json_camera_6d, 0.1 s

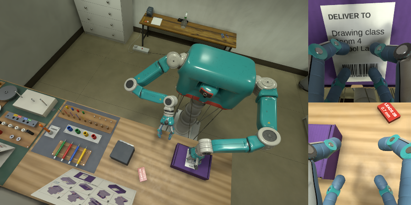R 68 201 945, -14 98 17, -57 -22 80, 66, tips 0 -40 123, 40 0 123, 0 40 123, -40 0 123. L 247 345 980, -9 54 84, -90 32 -31, 40, tips 0 27 123, 26 0 123, 0 -27 123, -26 0 123. Base. Camera 1077, 8 -52 -85
{"right": {"position": [0.068, 0.201, 0.945], "rotation": [-0.813, -0.015, -0.582, -0.566, -0.216, 0.796], "gripper": 0.066, "thumb": [0.000, -0.040, 0.123], "index": [0.040, 0.000, 0.123], "middle": [0.000, 0.040, 0.123], "ring": [-0.040, 0.000, 0.123]}, "left": {"position": [0.247, 0.345, 0.980], "rotation": [0.435, 0.777, -0.454, -0.896, 0.322, -0.306], "gripper": 0.040, "thumb": [0.000, 0.027, 0.123], "index": [0.026, 0.000, 0.123], "middle": [0.000, -0.027, 0.123], "ring": [-0.026, 0.000, 0.123]}, "base": [0.000, 0.000, 0.000]}

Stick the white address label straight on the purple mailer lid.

{"right": {"position": [0.068, 0.202, 0.944], "rotation": [-0.813, -0.015, -0.583, -0.566, -0.216, 0.796], "gripper": 0.066, "thumb": [0.000, -0.040, 0.123], "index": [0.040, 0.000, 0.123], "middle": [0.000, 0.040, 0.123], "ring": [-0.040, 0.000, 0.123]}, "left": {"position": [0.248, 0.340, 0.973], "rotation": [0.435, 0.778, -0.454, -0.896, 0.323, -0.305], "gripper": 0.040, "thumb": [0.000, 0.027, 0.123], "index": [0.027, 0.000, 0.123], "middle": [0.000, -0.026, 0.123], "ring": [-0.026, 0.000, 0.124]}, "base": [0.000, 0.000, 0.000]}
